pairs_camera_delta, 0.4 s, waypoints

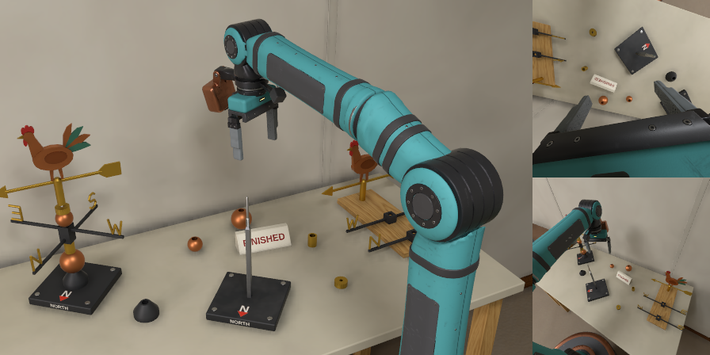R -23 -73 1427, 5 89 46, -60 39 -70, 110. Camera 992, -1 -88 -48

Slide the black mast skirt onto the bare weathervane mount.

position x=-66 y=+90 z=-30 rotation rx=-2.4 ry=-15.2 rz=-13.2 grip=-28
